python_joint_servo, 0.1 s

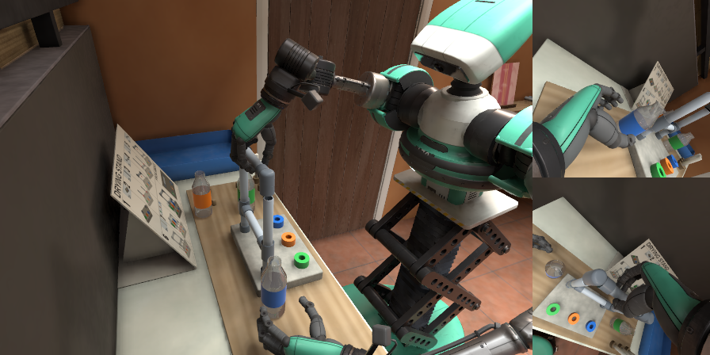R joints 113 10 -80 65 70 -99 50, 594 -17 313, -18 -16 -97, 98 -5 -17, 17, tips 15 32 124, 24 63 125, 6 64 125, -10 43 56, -22 41 51. L joints 82 51 -111 67 37 47 131, 613 178 90, -3 -100 -8, -100 4 0, 68, tips 15 -5 124, 21 -88 125, 3 -88 125, -13 -88 122, -27 -91 109. Torso joints 226. Camera 811 553 639, -33 -79 -51, -92 38 1
right.servo_j([1.971, 0.176, -1.395, 1.142, 1.223, -1.729, 0.874])
right.gripper.move(0.017)
right.move_thumb(0.015, 0.032, 0.124)
right.move_index(0.024, 0.063, 0.125)
right.move_middle(0.006, 0.064, 0.125)
right.move_ring(-0.010, 0.043, 0.056)
right.move_little(-0.022, 0.041, 0.051)
left.servo_j([1.439, 0.882, -1.940, 1.168, 0.642, 0.818, 2.281])
left.gripper.move(0.068)
left.move_thumb(0.015, -0.005, 0.124)
left.move_index(0.021, -0.088, 0.125)
left.move_middle(0.003, -0.088, 0.125)
left.move_ring(-0.013, -0.088, 0.122)
left.move_little(-0.027, -0.091, 0.109)
torso.move(0.226)

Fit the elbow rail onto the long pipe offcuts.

right.servo_j([1.979, 0.136, -1.417, 1.095, 1.218, -1.759, 0.845])
right.gripper.move(0.002)
right.move_thumb(0.017, 0.048, 0.119)
right.move_index(0.023, 0.055, 0.123)
right.move_middle(0.006, 0.055, 0.122)
right.move_ring(-0.010, 0.043, 0.055)
right.move_little(-0.021, 0.041, 0.051)
left.gripper.move(0.069)
left.move_thumb(0.015, -0.004, 0.124)
left.move_index(0.021, -0.089, 0.125)
left.move_middle(0.004, -0.088, 0.125)
left.move_ring(-0.013, -0.089, 0.122)
left.move_little(-0.027, -0.090, 0.108)
